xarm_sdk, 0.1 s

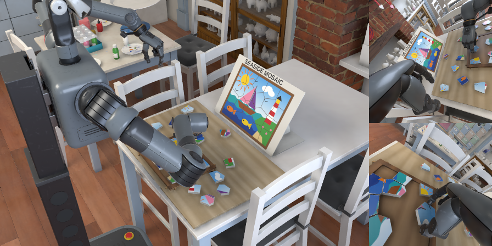R 445 2 782, 0 2 -100, 21 98 2, 30, tips 17 14 124, 26 77 125, 6 44 66, -13 41 59. L 475 352 1017, -1 0 -100, -71 70 0, 26, tips 17 -17 124, 26 -75 125, 6 -43 75, -13 -40 66. Base. Camera -150 -1223 1903, 35 73 -59, 88 -47 -6
right.set_servo_cartesian([444.5, 1.9, 781.6, 178.9, 0.0, 168.2])
right.set_gripper_position(268)
right.move_thumb(16.9, 13.6, 123.7)
right.move_index(26.3, 77.1, 124.6)
right.move_middle(5.6, 43.7, 66.3)
right.move_ring(-13.3, 41.1, 58.8)
left.set_servo_cartesian([475.0, 352.3, 1017.4, 179.8, -0.2, -134.5])
left.set_gripper_position(227)
left.move_thumb(16.7, -17.3, 123.8)
left.move_index(26.1, -75.4, 125.4)
left.move_middle(5.6, -43.5, 74.5)
left.move_ring(-13.1, -40.2, 66.3)
base.move(0.0, 0.0, 0.0)

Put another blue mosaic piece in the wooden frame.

right.set_servo_cartesian([445.1, 2.8, 778.5, 178.9, 1.0, 168.2])
right.set_gripper_position(137)
right.move_thumb(17.9, 19.8, 123.3)
right.move_index(25.3, 71.5, 123.8)
right.move_middle(5.6, 43.7, 66.2)
right.move_ring(-13.2, 41.1, 58.8)
left.set_servo_cartesian([474.9, 352.4, 1017.4, 179.8, -0.2, -134.5])
left.set_gripper_position(231)
left.move_thumb(16.9, -17.5, 123.8)
left.move_index(25.8, -74.6, 125.4)
left.move_middle(5.6, -43.5, 74.1)
left.move_ring(-13.3, -40.0, 66.2)
